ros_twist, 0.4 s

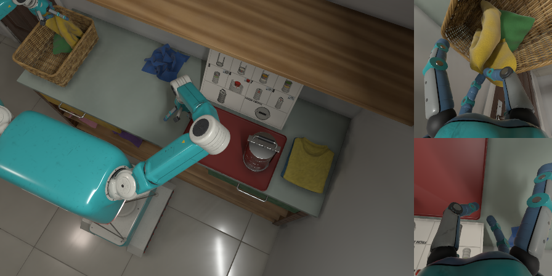R 429 -274 134, 0 -1 -100, 65 76 0, 24, tips 0 -19 123, 96 0 108, 0 19 123, -96 0 108. L 590 461 223, 40 0 -92, -92 0 -40, 0, tips 0 10 121, 75 0 122, 0 -3 122, -76 0 121. Base. Camera -44 -583 1330, 31 14 -94, 40 -92 0

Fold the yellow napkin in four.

right_twist: {linear: {x: 0.000, y: 0.000, z: 0.000}, angular: {x: 0.00, y: 0.00, z: 0.00}}
right_gripper: {position: 0.024}
right_thumb: {thumb_x: 0.000, thumb_y: 0.000, thumb_z: 0.000}
right_index: {index_x: 0.000, index_y: 0.000, index_z: 0.000}
right_middle: {middle_x: 0.000, middle_y: 0.000, middle_z: 0.000}
right_ring: {ring_x: 0.000, ring_y: 0.000, ring_z: 0.000}
left_twist: {linear: {x: -0.032, y: -0.015, z: 0.133}, angular: {x: 0.00, y: 0.06, z: 0.00}}
left_gripper: {position: 0.000}
left_thumb: {thumb_x: 0.000, thumb_y: 0.000, thumb_z: 0.000}
left_index: {index_x: 0.000, index_y: 0.000, index_z: 0.000}
left_middle: {middle_x: 0.000, middle_y: 0.000, middle_z: 0.000}
left_ring: {ring_x: 0.000, ring_y: 0.000, ring_z: 0.000}
cmd_vel: {linear: {x: 0.000, y: 0.000}, angular: {z: 0.000}}
